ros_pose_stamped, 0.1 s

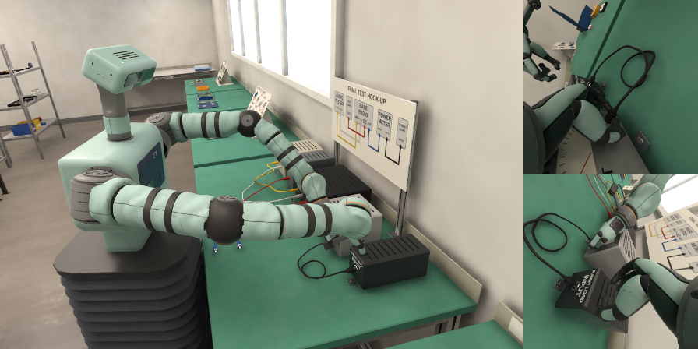R 665 -119 977, 35 5 -93, 0 100 5, 16, tips 14 20 91, 14 59 92, 5 37 62. L 605 26 886, 24 6 -97, -21 98 1, 8, tips 16 -24 90, 15 -53 92, 6 -37 53. Base. Camera 465 -870 1553, -6 91 -42, 100 4 -7
right_pose: {position: {x: 0.6646, y: -0.1187, z: 0.9773}, orientation: {x: 0.003, y: 0.983, z: 0.025, w: 0.180}}
right_gripper: {position: 0.0155}
right_thumb: {thumb_x: 0.0143, thumb_y: 0.0196, thumb_z: 0.0905}
right_index: {index_x: 0.0140, index_y: 0.0586, index_z: 0.0919}
right_middle: {middle_x: 0.0055, middle_y: 0.0369, middle_z: 0.0624}
left_pose: {position: {x: 0.6049, y: 0.0260, z: 0.8865}, orientation: {x: -0.106, y: 0.987, z: 0.016, w: 0.122}}
left_gripper: {position: 0.0083}
left_thumb: {thumb_x: 0.0162, thumb_y: -0.0242, thumb_z: 0.0900}
left_index: {index_x: 0.0151, index_y: -0.0527, index_z: 0.0925}
left_middle: {middle_x: 0.0055, middle_y: -0.0374, middle_z: 0.0529}
base: {forward: 0.0000, left: 0.0000, turn_left: 0.000}

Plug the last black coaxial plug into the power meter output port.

right_gripper: {position: 0.0153}
right_thumb: {thumb_x: 0.0147, thumb_y: 0.0200, thumb_z: 0.0908}
right_index: {index_x: 0.0138, index_y: 0.0593, index_z: 0.0920}
right_middle: {middle_x: 0.0055, middle_y: 0.0369, middle_z: 0.0625}
left_pose: {position: {x: 0.6049, y: 0.0258, z: 0.9007}, orientation: {x: -0.112, y: 0.985, z: 0.003, w: 0.129}}
left_gripper: {position: 0.0176}
left_thumb: {thumb_x: 0.0142, thumb_y: -0.0192, thumb_z: 0.0910}
left_index: {index_x: 0.0142, index_y: -0.0606, index_z: 0.0917}
left_middle: {middle_x: 0.0055, middle_y: -0.0374, middle_z: 0.0579}
base: {forward: 0.0001, left: 0.0000, turn_left: 0.000}
